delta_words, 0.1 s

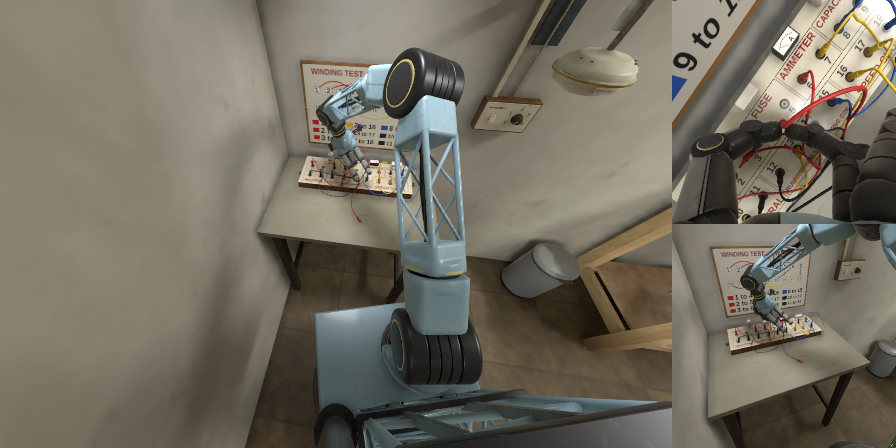R 73 687 865, 34 93 14, 41 -2 -91, 3, tips 0 -15 159, 30 127 155, 0 11 161, -30 116 163. Base. Camera 787, 0 81 59, 100 0 0

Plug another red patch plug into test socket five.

R right 16 down 5 away 3 tipaway 1 ccw 2 tipright 1 close 3t500514490i500499500m500478484r500508494 B500500500
